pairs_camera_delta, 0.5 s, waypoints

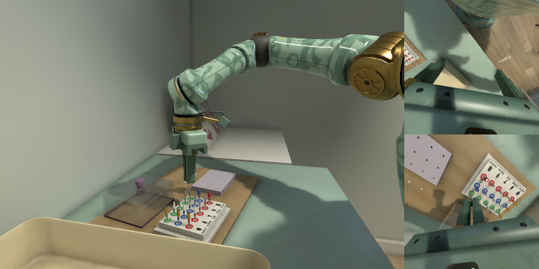R -31 103 595, 0 97 24, 40 22 -89, 7. L 273 -31 187, 1 97 24, 40 22 -89, 110. Base. Camera 335, 0 -97 -24

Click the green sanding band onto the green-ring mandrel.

R: position x=-2 y=+10 z=+2 rotation rx=+0.0 ry=+0.0 rz=-0.1 grip=-7 | L: position x=+0 y=+0 z=+0 | base forward=+0 left=+0 turn_left=+0.0
